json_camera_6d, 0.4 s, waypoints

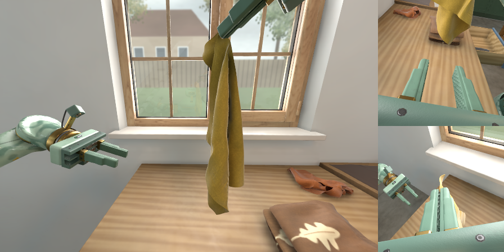R 69 -178 231, -61 29 74, 72 -19 67, 1. L -185 81 328, 95 30 2, -8 30 -95, 35. Base. Head 3 14. Camera 1179, 0 -97 -25
{"right": {"position": [0.069, -0.178, 0.231], "rotation": [-0.331, -0.940, 0.089, 0.718, -0.189, 0.670], "gripper": 0.001}, "left": {"position": [-0.185, 0.081, 0.328], "rotation": [0.294, -0.904, -0.311, -0.076, 0.302, -0.950], "gripper": 0.035}, "base": [0.000, 0.000, 0.000], "head": [0.049, 0.251]}

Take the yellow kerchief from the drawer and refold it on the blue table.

{"right": {"position": [0.070, -0.175, 0.234], "rotation": [-0.380, -0.925, 0.026, 0.576, -0.215, 0.789], "gripper": 0.000}, "left": {"position": [-0.160, 0.071, 0.333], "rotation": [0.237, -0.927, -0.292, -0.108, 0.273, -0.956], "gripper": 0.035}, "base": [0.000, 0.000, 0.000], "head": [0.049, 0.251]}
